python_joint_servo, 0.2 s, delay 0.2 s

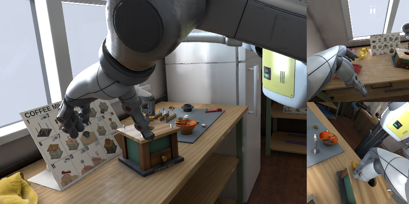R joints 87 53 -107 76 -49 90 36, 553 -241 157, 0 -1 -100, -99 16 0, 0, tips 17 40 135, 19 53 135, 7 47 79, -11 44 70. L joints 22 80 0 105 110 -67 12, 583 419 342, -9 -50 -86, -94 33 -10, 104, tips 9 10 133, 25 -112 135, 6 -113 135, -11 -113 131. Torso joints 750. Base. Camera 514 845 473, 0 -97 -23, -100 2 -8
right.servo_j([1.518, 0.934, -1.865, 1.321, -0.857, 1.571, 0.635])
right.gripper.move(0.000)
right.move_thumb(0.017, 0.040, 0.135)
right.move_index(0.019, 0.053, 0.135)
right.move_middle(0.007, 0.047, 0.079)
right.move_ring(-0.011, 0.044, 0.070)
left.servo_j([0.390, 1.394, 0.006, 1.833, 1.928, -1.171, 0.216])
left.gripper.move(0.104)
left.move_thumb(0.009, 0.010, 0.133)
left.move_index(0.025, -0.112, 0.135)
left.move_middle(0.006, -0.113, 0.135)
left.move_ring(-0.011, -0.113, 0.131)
torso.move(0.750)
base.move(0.000, 0.000, 0.000)

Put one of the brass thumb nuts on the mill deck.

right.servo_j([1.452, 1.095, -1.846, 1.441, -0.670, 1.251, 1.093])
right.move_thumb(0.018, 0.045, 0.133)
right.move_index(0.018, 0.055, 0.135)
left.servo_j([0.390, 1.391, 0.004, 1.830, 1.927, -1.171, 0.213])
torso.move(0.751)
